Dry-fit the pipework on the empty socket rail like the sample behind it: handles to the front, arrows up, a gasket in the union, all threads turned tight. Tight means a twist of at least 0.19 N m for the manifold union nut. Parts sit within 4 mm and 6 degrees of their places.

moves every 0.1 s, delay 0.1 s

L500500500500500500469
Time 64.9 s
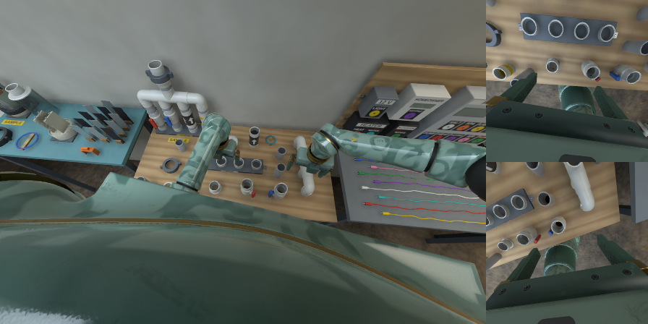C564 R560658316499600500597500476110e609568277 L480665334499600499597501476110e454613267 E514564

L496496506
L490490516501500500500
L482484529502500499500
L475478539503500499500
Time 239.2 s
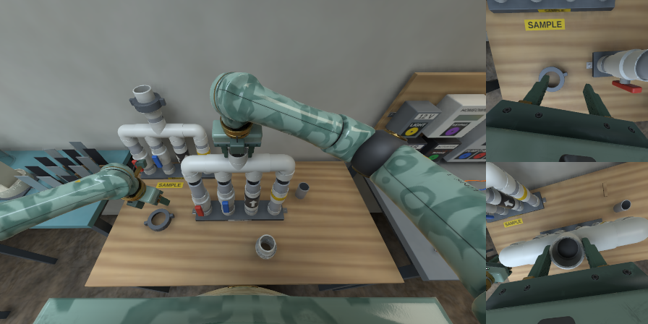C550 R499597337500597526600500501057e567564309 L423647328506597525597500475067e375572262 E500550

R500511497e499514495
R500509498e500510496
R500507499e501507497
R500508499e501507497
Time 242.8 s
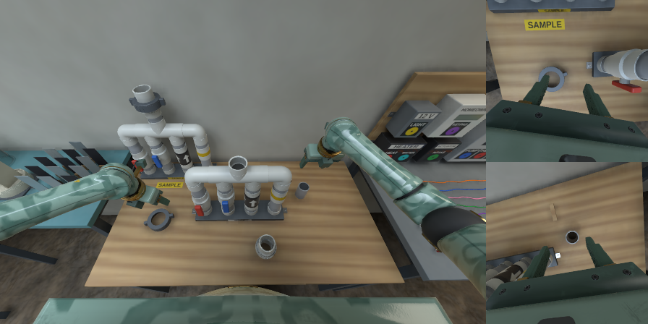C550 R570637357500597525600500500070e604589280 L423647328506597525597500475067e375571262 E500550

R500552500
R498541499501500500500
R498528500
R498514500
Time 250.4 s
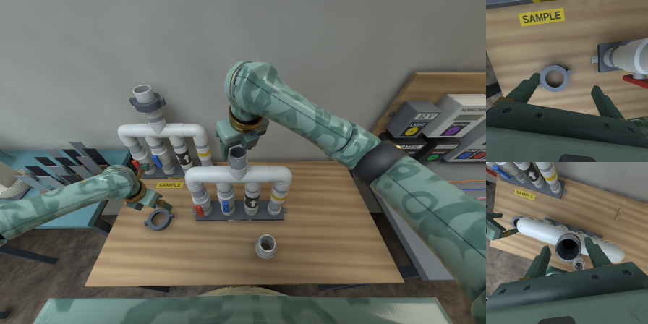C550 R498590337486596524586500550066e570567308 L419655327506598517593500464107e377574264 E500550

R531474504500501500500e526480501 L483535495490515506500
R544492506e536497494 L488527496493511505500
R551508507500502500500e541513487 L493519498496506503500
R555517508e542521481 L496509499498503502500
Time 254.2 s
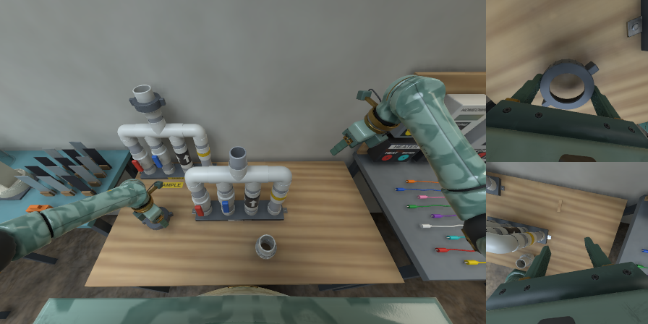C550 R581602348488596525590500543066e615580276 L412677323500600501583501444090e387585269 E500550

L537480469500492499500
L545486464499490499500
L549489462499489499500
L550489463499488500500
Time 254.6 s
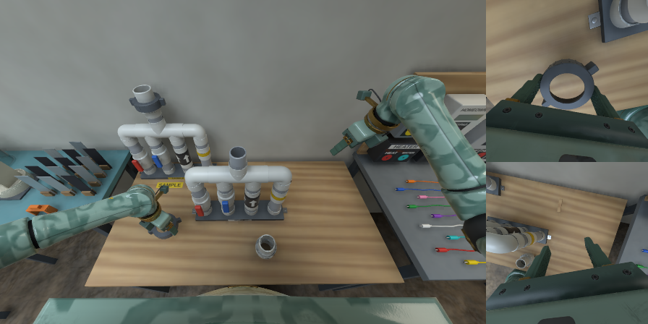C550 R581602348488596525590500543066e615580276 L428670310500600501589501455090e382582265 E500550

L552489465499488500500
L553489467499488499500
L554488470500488499500
L555487475500487500500
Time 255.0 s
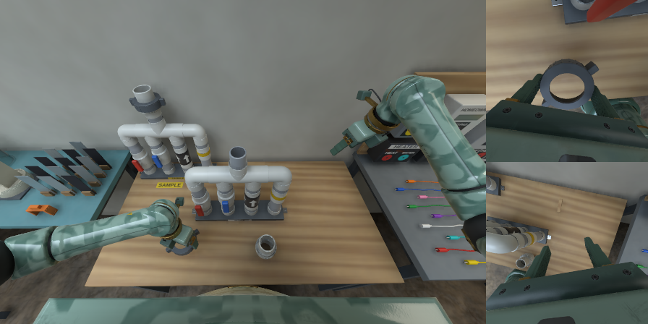C550 R581602348488596525590500543066e615580276 L450665296500600500596500470090e387588265 E500550

L557487480499487500500
L558487484499486499500
L560487490500486499500
L561487495500486500500
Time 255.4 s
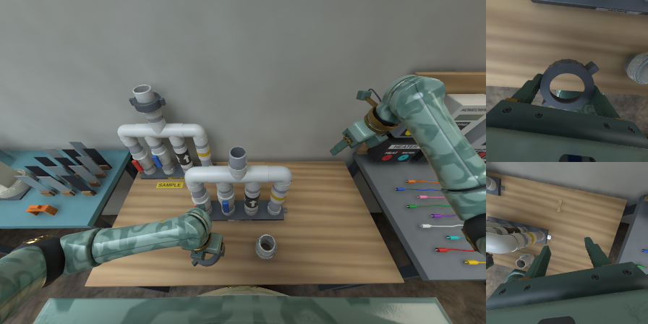C550 R581602348488596525591500543066e615580276 L474660288500600500599500489090e402598270 E500550

L560486501500486500500
L559486505500486499500
L558487510500487499500
L556487512500487499500
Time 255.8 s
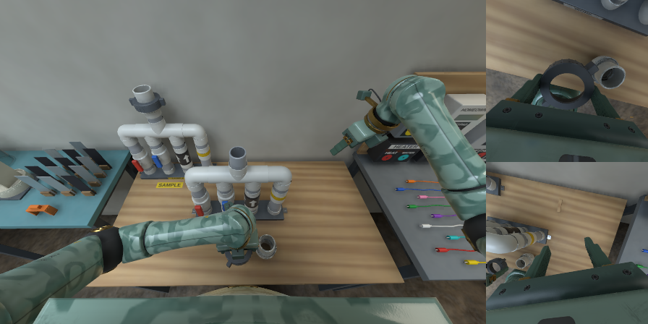C550 R581602348488596525591500543066e615580276 L500655289500600500600500509090e426604277 E500550

L550490513500489499500
L539495511500491499500
L525505508500494499500
L514512505500496500500
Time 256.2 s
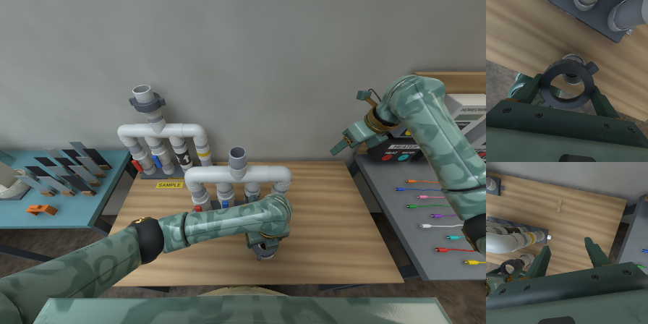C550 R581602348488596525591500543066e615580276 L519652294500600500597500524090e447603281 E500550

L506511502
hold
hold
hold
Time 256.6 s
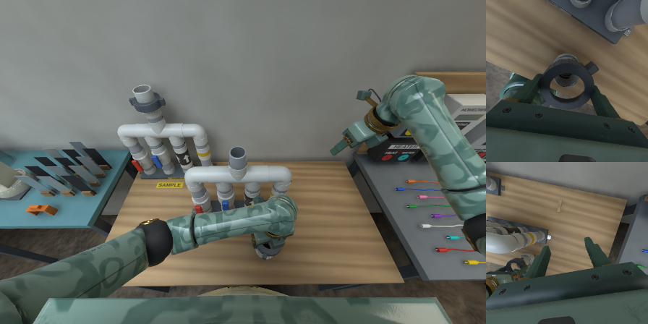C550 R581602348488596525590500543066e615580276 L522656295500600500596500527090e452603280 E500550

hold
hold
L499500500
hold
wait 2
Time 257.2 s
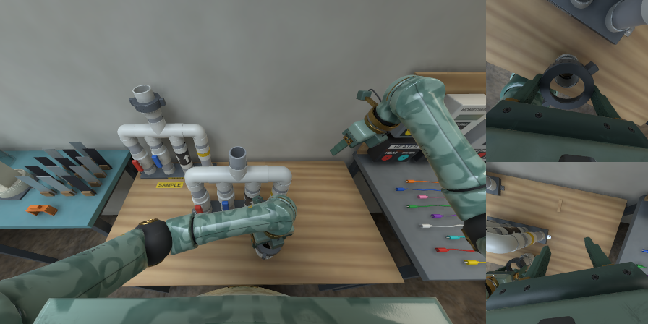C550 R581602348488596525590500543066e615580276 L521656295500600500596500526090e451603280 E500550

L499507499
L499514498
L499519498
L500520499
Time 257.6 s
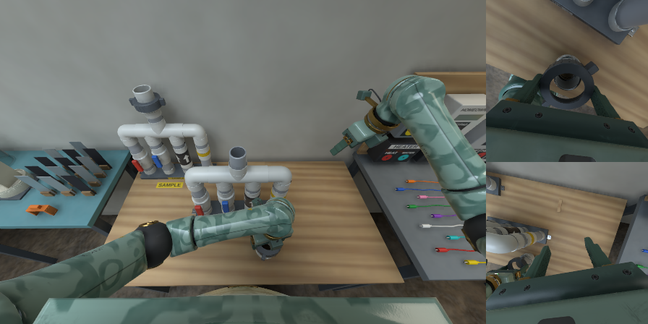C550 R581602348488596525590500543066e615580276 L521660295499600500596501526090e451604279 E500550

L500517500
L500511500
L500508499
L500508499
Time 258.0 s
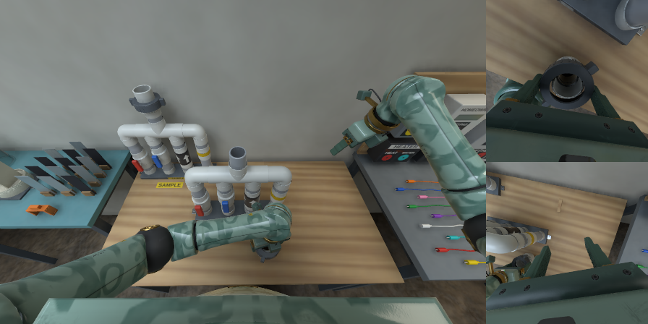C550 R581602348488596525590500543066e615580276 L521666295500600500596501526090e452605277 E500550

L500510500
L500512500
L500512500
L500511499
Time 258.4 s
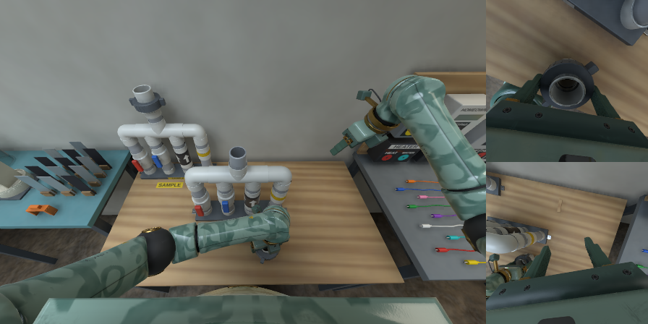C550 R581602348488596525590500543066e615580276 L521671295499600500596501527090e453605276 E500550

L500506500501500499500
L500502500
hold
hold
L500501500500515500500
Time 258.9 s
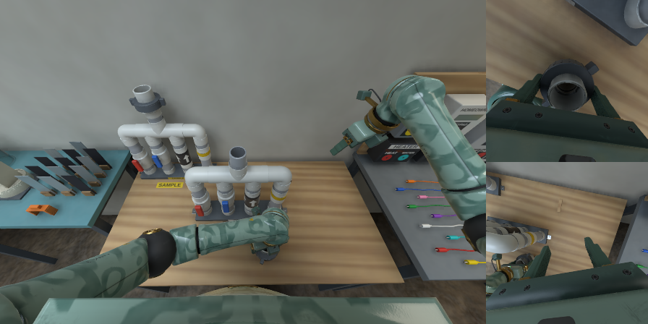C550 R581602348488596525590500543066e615580276 L521673295500600500596500526090e453606276 E500550

L500501499501532500500
L500501499501546499500
L499502500501553500500e497491514
L498502500501557500500
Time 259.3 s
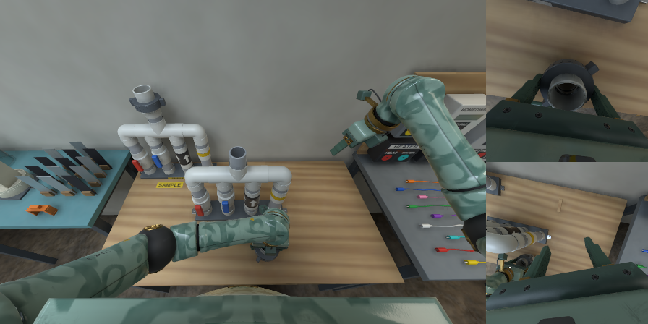C550 R581602348488596525590500543066e615580276 L521673295500600500599500488090e453604278 E500550

L498502500501558500500
L498502500501558500500
L498502500501557500500
L497502500501558500500
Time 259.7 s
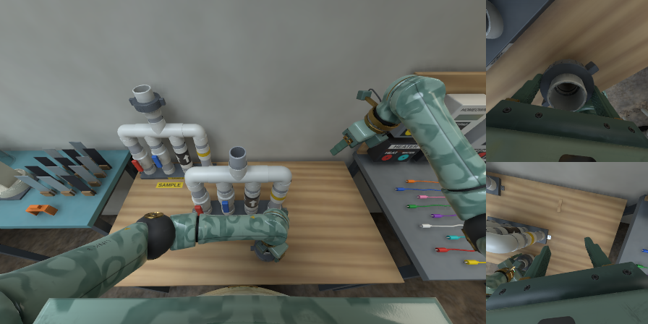C550 R581602348488596525590500543066e615580276 L521673295500600500558500419090e452600284 E500550

L497502501501558500500
L497502501501558501500
L498502501502558500500
L498502501502558500500
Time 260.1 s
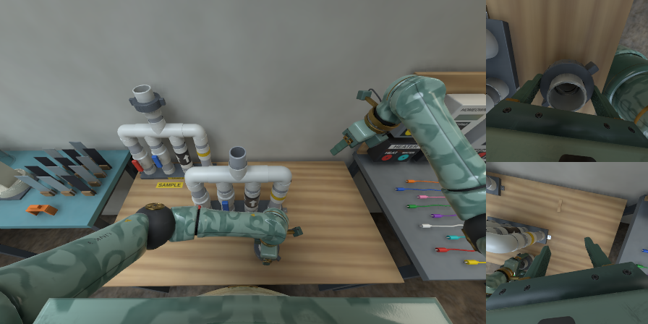C550 R581602348488596525590500543066e615580276 L521673295500600499479499402090e453597287 E500550

L498502501502558500500
L498503501501558500500
L499503501501558500500
L499503501502559500500
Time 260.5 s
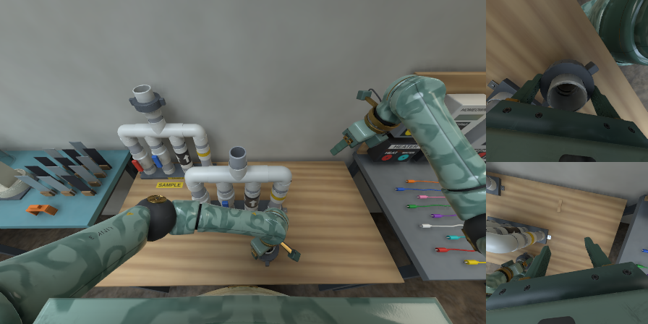C550 R581602348488596525590500543066e615580276 L521673295500600499414500450090e453594290 E500550

L499503501502558499500
L499503501501558499500
L499503501501557500500
L499503501501558500500
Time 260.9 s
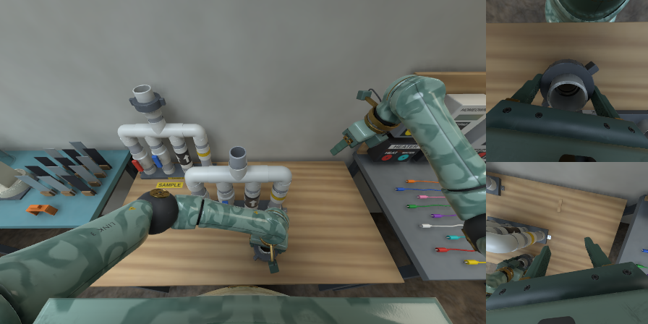C550 R581602348488596525590500543066e615580276 L521674295500600499405500531090e455591293 E500550

L499503501501559499500
L499503501501558499500
L499503500501557499500
L499503500500549500500
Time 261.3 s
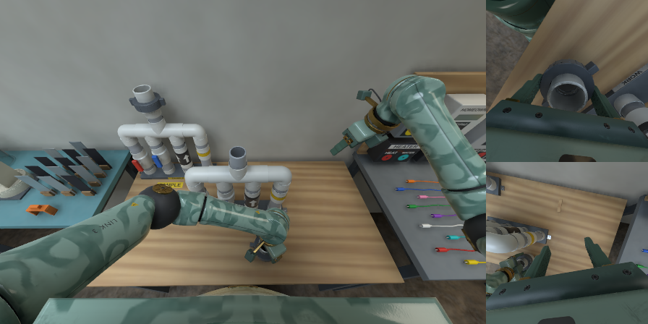C550 R581602348488596525590500543066e615580276 L521674295500600500460500592090e456588294 E500550

L499503501500540500500
L499503501500524500500
hold
hold
